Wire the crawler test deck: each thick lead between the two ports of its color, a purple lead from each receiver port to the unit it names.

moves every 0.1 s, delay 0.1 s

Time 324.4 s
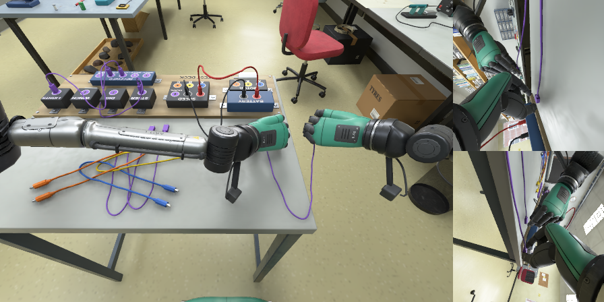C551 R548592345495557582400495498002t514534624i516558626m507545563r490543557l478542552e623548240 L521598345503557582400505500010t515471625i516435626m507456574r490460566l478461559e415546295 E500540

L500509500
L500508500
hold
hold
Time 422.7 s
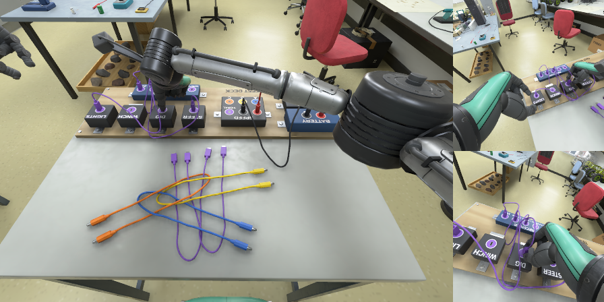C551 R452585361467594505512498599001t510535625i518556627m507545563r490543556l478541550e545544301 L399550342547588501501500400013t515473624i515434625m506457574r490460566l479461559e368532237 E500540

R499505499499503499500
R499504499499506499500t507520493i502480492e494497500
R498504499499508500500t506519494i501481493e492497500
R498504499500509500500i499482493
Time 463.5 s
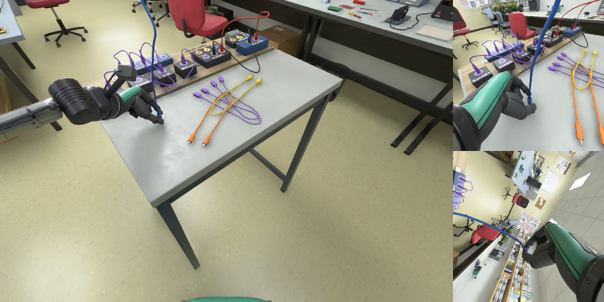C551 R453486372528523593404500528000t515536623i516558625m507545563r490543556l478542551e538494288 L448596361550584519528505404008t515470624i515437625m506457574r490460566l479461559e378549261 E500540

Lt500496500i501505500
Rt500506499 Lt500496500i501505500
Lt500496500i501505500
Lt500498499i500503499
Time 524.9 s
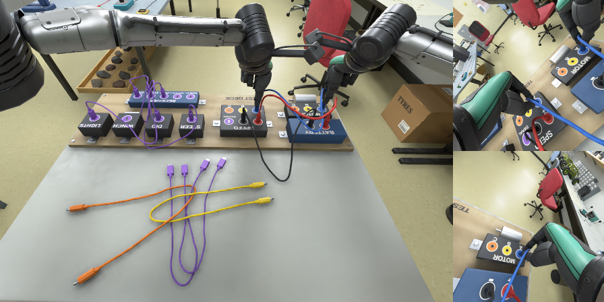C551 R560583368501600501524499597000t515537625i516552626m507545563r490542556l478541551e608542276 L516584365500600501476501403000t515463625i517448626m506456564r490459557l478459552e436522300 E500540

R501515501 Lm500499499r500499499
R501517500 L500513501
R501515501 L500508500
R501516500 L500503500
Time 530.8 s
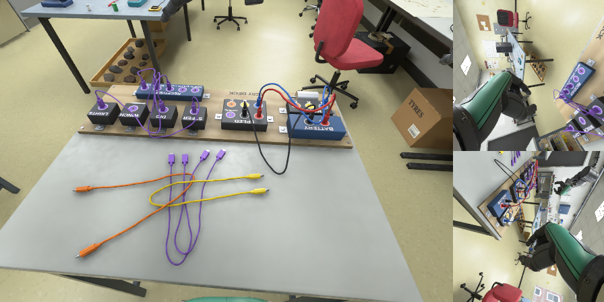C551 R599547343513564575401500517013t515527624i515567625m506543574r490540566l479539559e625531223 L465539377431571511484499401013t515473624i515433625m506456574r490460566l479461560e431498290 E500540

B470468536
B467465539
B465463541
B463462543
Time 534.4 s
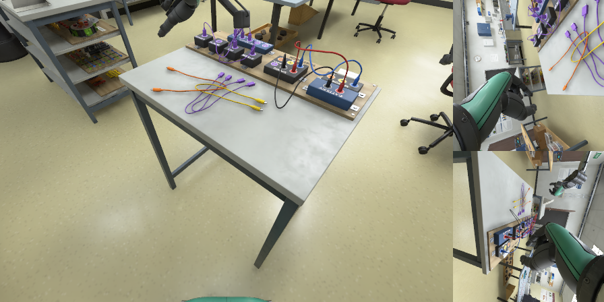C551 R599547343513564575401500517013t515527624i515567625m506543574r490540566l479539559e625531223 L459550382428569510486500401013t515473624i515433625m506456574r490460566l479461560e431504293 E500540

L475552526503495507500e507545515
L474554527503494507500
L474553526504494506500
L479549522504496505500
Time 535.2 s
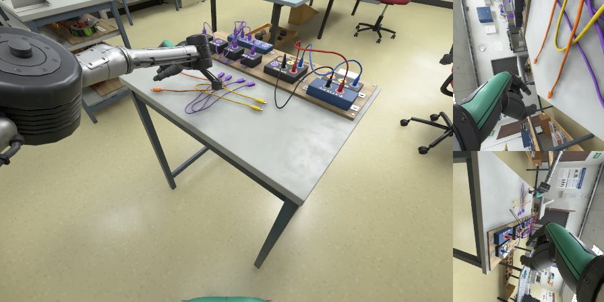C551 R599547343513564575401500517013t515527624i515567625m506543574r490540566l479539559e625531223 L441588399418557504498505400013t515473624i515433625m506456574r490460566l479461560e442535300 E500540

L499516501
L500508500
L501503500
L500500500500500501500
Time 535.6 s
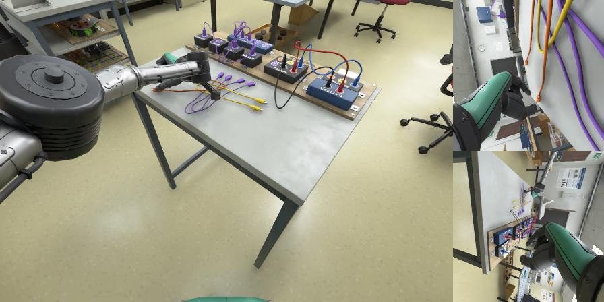C551 R599547343513564575401500517013t515527624i515567625m506543574r490540566l479539559e625531223 L441596400418557505497505400013t515473624i515433625m506456574r490460566l479461560e445541300 E500540

hold
hold
hold
L496501501500502499500i500499500
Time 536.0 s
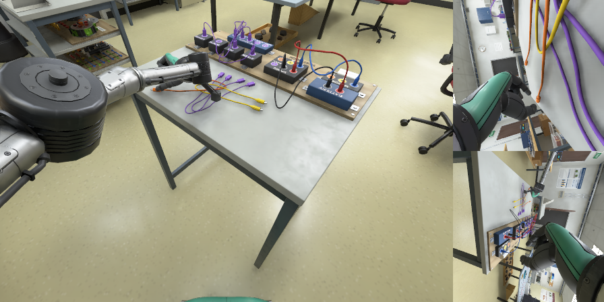C551 R599547343513564575401500517013t515527624i515567625m506543574r490540566l479539559e625531223 L441596400417556505497505400013t515473624i515433625m506456574r490460566l479461560e445541300 E500540

L493504501500504499500t500494499i500504499m500500499r500500499l500500499
L492509501500504500500t500498500i500500501m499500500r500499500l501500500
L495513500500503500500t500497499i500502500m499500500
L498512500t501491498i501509498m500500498r500499498l500499498
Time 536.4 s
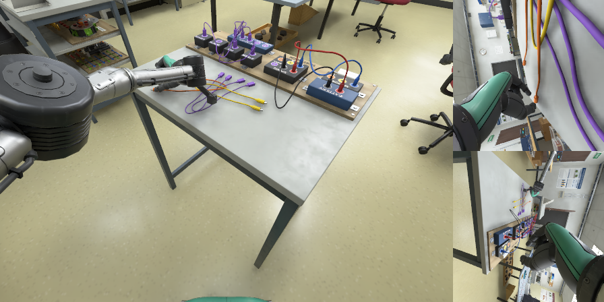C551 R599547343513564575401500517013t515527624i515567625m506543574r490540566l479539559e625531223 L439598400418557509493505400009t515470624i515434625m506456574r490460566l479461559e441541300 E500540

L499509500t500500501i500502500m500500501r499500500l500499500
L500505500t500495499i500506499m500500499r500500499l500500499
Lt501506501i499496501m500500502r500501501l500500501
Lt502507501i499495501m500500501
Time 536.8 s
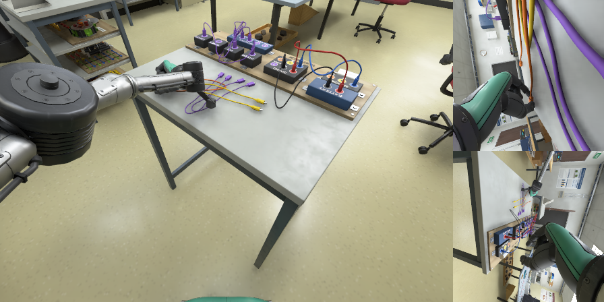C551 R599547343513564575401500517013t515527624i515567625m506543574r490540566l479539559e625531223 L438601400418557509492505400002t513465623i516439624m506457573r490459565l479461559e441543300 E500540

Lt502509502r500500501l500500501
Lt503507502i499495502
Lt504506502
Lt504502501i500499500
Lt503495500i501508499
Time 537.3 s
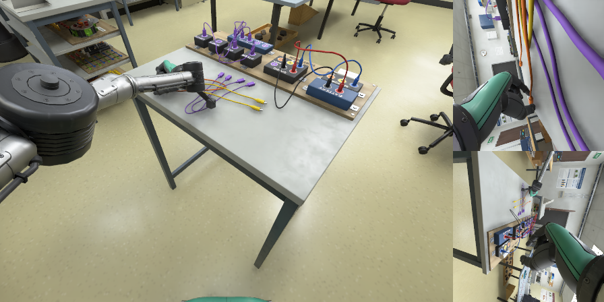C551 R599547343513564575401500517013t515527624i515567625m506543574r490540566l479539559e625531223 L438601400418557509492505400011t512471624i515433626m506457574r490460566l479461560e442543300 E500540

Lt503494500
hold
L500502500t502494500i501508500
Lt502494500
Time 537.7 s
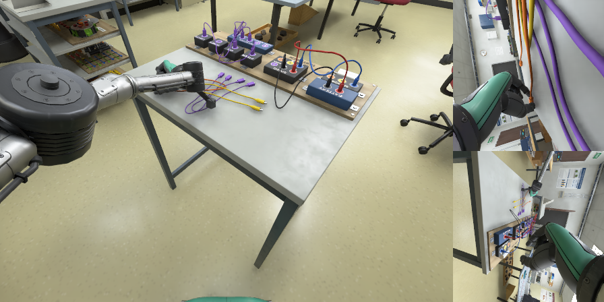C551 R599547343513564575401500517013t515527624i515567625m506543574r490540566l479539559e625531223 L438601400418557509492506400005t513467625i515438626m506457574r490460566l479461560e442543300 E500540

Lt502494500i501509499
Lt502498499
Lt502492497i502513496m500500498r500500499l500500499
Lt503485495i503519493m500500497r500500497l501500497
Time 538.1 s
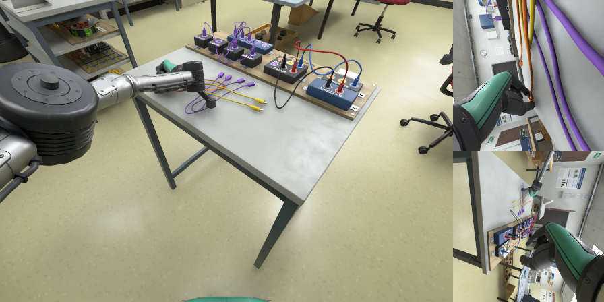C551 R599547343513564575401500517013t515527624i515567625m506543574r490540566l479539559e625531223 L438601400418557510492506400001t513464625i515441627m506457574r490460566l479461560e442543300 E500540

Lt503482493i504522491m500500497
Lm500500497r500500497
Lt503482494m500500497r500500497l501500498
Li504522492m500500497l500500498
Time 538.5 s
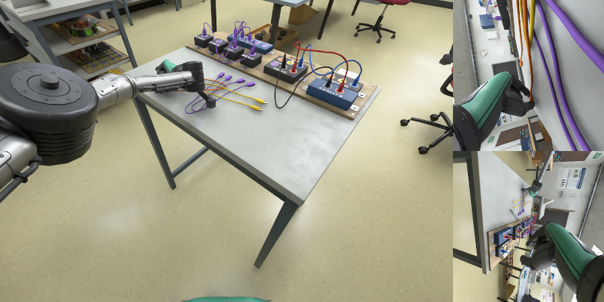C551 R599547343513564575401500517013t515527624i515567625m506543574r490540566l479539559e625531223 L438601401418556510492506400000t514463624i516442627m506456571r490460563l479461557e442543300 E500540

Lm500500497r500500497l500500498
Lm500500497r500500497l500500498
hold
Lm500500497r500499497l500499498
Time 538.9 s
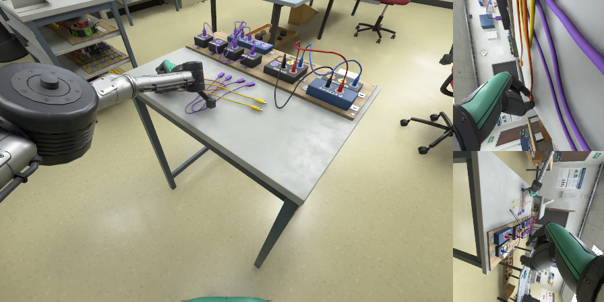C551 R599547343513564575401500517013t515527624i515567625m506543574r490540566l479539559e625531223 L438601401418556510492506400000t514463624i516442627m506456567r490460559l479460554e442543300 E500540

L500502499
L502496499498499499500
L504487500497499499500m500499498r499499499l500499499
L510475501497499500500t503483494i504520492l500499499
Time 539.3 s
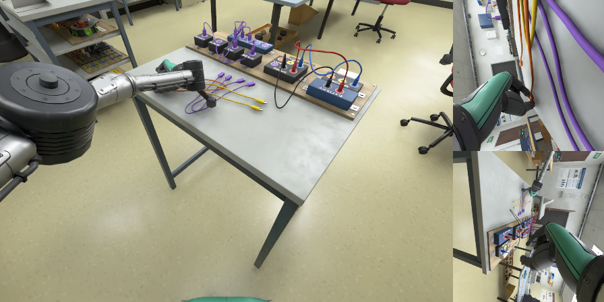C551 R599547343513564575401500517013t515527624i515567625m506543574r490540566l479539559e625531223 L439600400418557508493504400000t514464625i516443627m506456564r490459557l479459552e442543300 E500540

L516466500497500501500t502488496i502514495r500499499l500499499
L523464497497501501500t502491497i500511496r500498499
L526465496498503502500t504490497
L529469494499504502500t505489497i500510497
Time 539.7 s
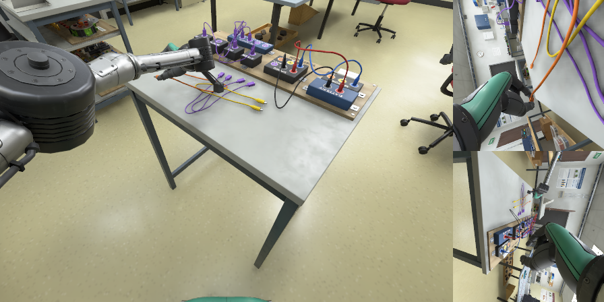C551 R599547343513564575401500517013t515527624i515567625m506543574r490540566l479539559e625531223 L445587400418557507492501400000t512465625i517444627m506455563r490457556l478458551e444537300 E500540

L531470493500506503500r500500501
L532470493500507503500
L533471493500507503500
L533472492500507503500
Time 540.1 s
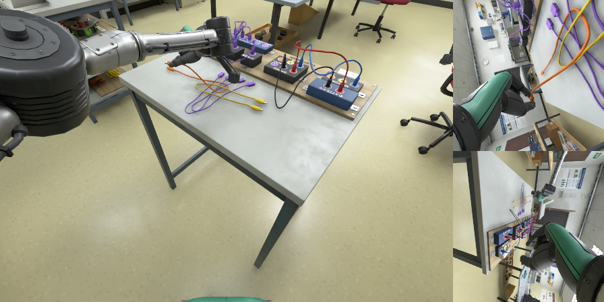C551 R599547343513564575401500517013t515527624i515567625m506543574r490540566l479539559e625531223 L458575398417553514484500401001t515465625i516443627m506455563r490457557l478458551e445530300 E500540

L533474490501507503500e507482497
L534476488501508503500
L535479486501509503500
L536481484501510502500t501489497m500500501
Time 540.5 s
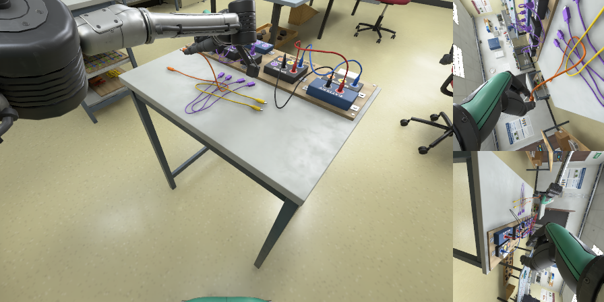C551 R599547343513564575401500517013t515527624i515567625m506543574r490540566l479539559e625531223 L472565395416550523473500404001t515465625i516443627m506455563r490457557l478458551e448524299 E500540

L536483482501511502500
L536485480501511503500
L536486480501511503500
L536485480501511503500e503496499
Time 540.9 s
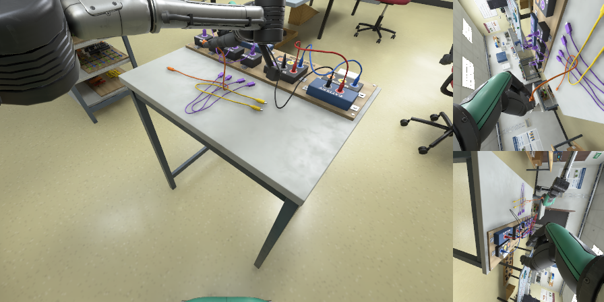C551 R599547343513564575401500517013t515527624i515567625m506543574r490540566l479539559e625531223 L486558388419546536459500409000t515464625i516443627m506455564r490457557l478458551e449518298 E500540

L536485480501512502500e502501501
L535484479501512502500i502512496e501502501
L534483479502512503500t501490497i502511496e501502500
L533481479502512503500t500490497e502502500
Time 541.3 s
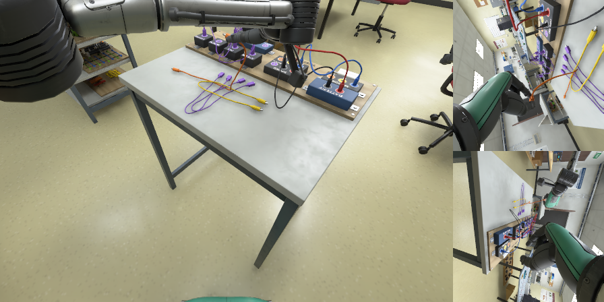C551 R599547343513564575401500517013t515527624i515567625m506543574r490540566l479539559e625530223 L501552380425543550445500417000t515464625i516443627m506455564r490457557l478458551e449517298 E500540

L532480479502512503500e501503500
L526483481502510502500e501506501
L519487486502508502500e500509502
L511491493e501507501
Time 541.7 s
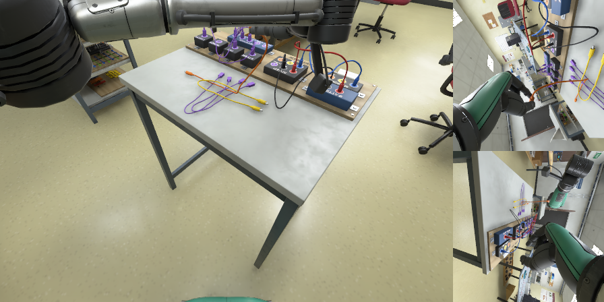C551 R599547343513564575401500517013t515527624i515567625m506543574r490540566l479539559e625531223 L513545373432539562433500426000t514464625i516443626m506455564r490457557l478458551e450519298 E500540

L504497497
L501499499500500500500
hold
hold
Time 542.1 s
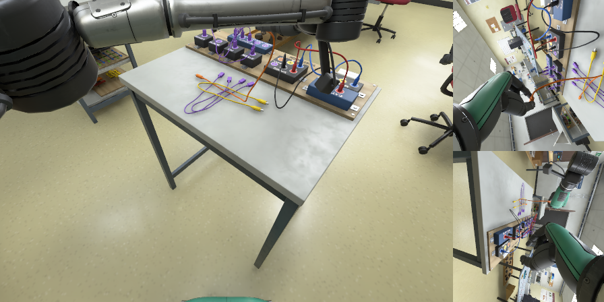C551 R599547343513564575401500517013t515527624i515567625m506543574r490540566l479539559e625531223 L515543372433538564431500428000t514464625i516443626m506455564r490457557l478458551e450521298 E500540

L503496497500502500500
L507492494501504501500
L512487491501505501500
L516484488501507501500
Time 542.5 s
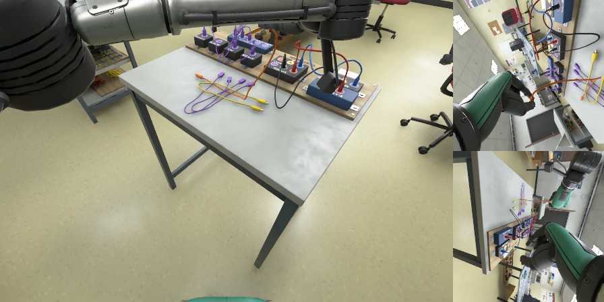C551 R599547343513564575401500517013t515527624i515567625m506543574r490540566l479539559e625531223 L517541371435537567428500430000t514464625i516443626m506455564r490457557l478458551e450520298 E500540

L519482487501508501500
L518480488502508501500
L516479490502507501500
L515478492502507501500
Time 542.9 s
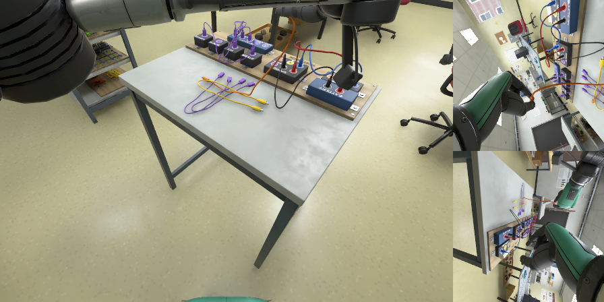C551 R599547343513564575401500517013t515527624i515567625m506543574r490540566l479539559e625531223 L525534367442535574421500438000t514464625i516443626m506455564r490457557l478458551e451517298 E500540

L514477494502507502500
L513474496502507502500
L511474498502507501500e502486496
L510474499502507501500e501488496
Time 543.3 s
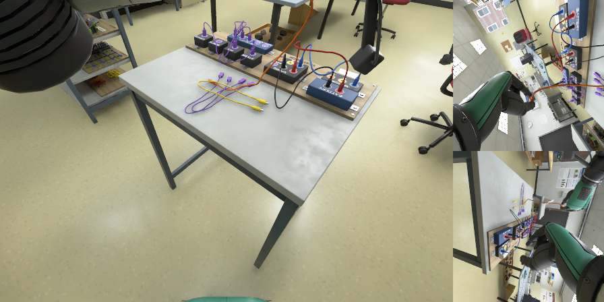C551 R599547343513564575401500517013t515527624i515567625m506543574r490540566l479539559e625531223 L531525365449531580416500446000t514464625i516443626m506455564r490457557l478458551e453514296 E500540

L508478500502506501500e502491497
L506484500501504501500
L503492500
hold
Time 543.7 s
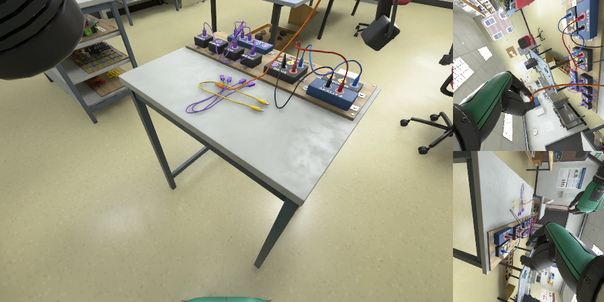C551 R599547343513564575401500517013t515527624i515567625m506543574r490540566l479539559e625531223 L534517365454529584412500452000t514464625i516443626m506455564r490457557l478458551e454510295 E500540

hold
hold
hold
hold
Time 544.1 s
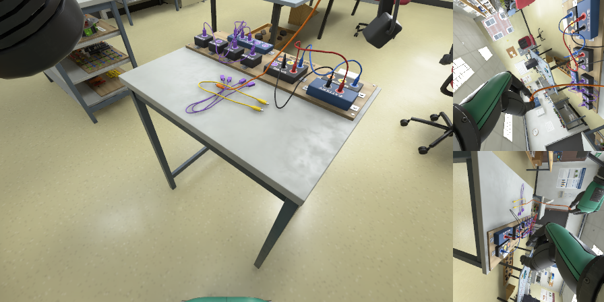C551 R599547343513564575401500517013t515527624i515567625m506543574r490540566l479539559e625531223 L534516365454529584412500452000t514464625i516443626m506455564r490457557l478458551e454510295 E500540

hold
hold
hold
hold
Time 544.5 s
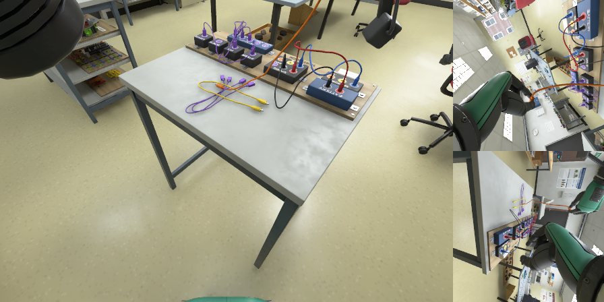C551 R599547343513564575401500517013t515527624i515567625m506543574r490540566l479539559e625531223 L534516365454529584412500452000t514464625i516443626m506455564r490457557l478458551e454510295 E500540

L500495500500501500500
L500490500501501500500
L500484500501502500500e497489496
L499480499502502501500t502489496e496482493
L498478500502503501500e496481493
